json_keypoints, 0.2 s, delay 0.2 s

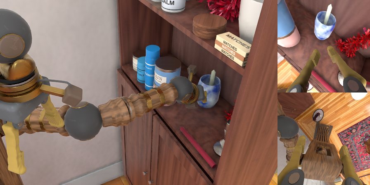R 361 61 1315, 0 0 -100, 0 -100 0, 100. L 579 602 1057, 20 70 -69, 91 12 39, 24. Camera 651 -195 1697, -28 74 -62, 94 35 0
{"right": {"points": [361.0, 61.4, 1434.7, 361.0, 121.2, 1314.5, 360.9, 1.2, 1314.8]}, "left": {"points": [555.5, 517.6, 1138.9, 599.2, 604.4, 1065.1, 559.1, 598.9, 1048.0]}}

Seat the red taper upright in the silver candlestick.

{"right": {"points": [360.8, 61.3, 1434.7, 360.9, 121.2, 1314.7, 360.8, 1.2, 1314.8]}, "left": {"points": [562.2, 499.2, 1136.6, 596.5, 567.7, 1041.6, 559.1, 550.6, 1026.0]}}
